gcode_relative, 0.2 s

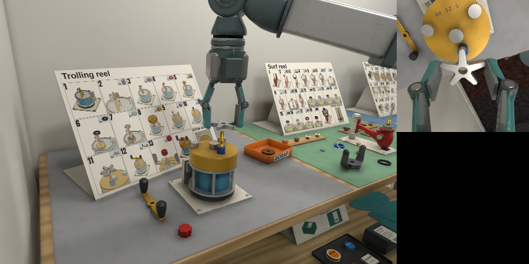R 537 -531 185, 0 0 -100, -95 32 0, 55. Base. Camera 846 -104 336, -48 -82 -32, -87 50 3

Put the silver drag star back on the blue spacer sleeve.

G91 G1 X-0.2 Y0.0 Z-0.7 A0.0 B0.0 C0.3 S46.8
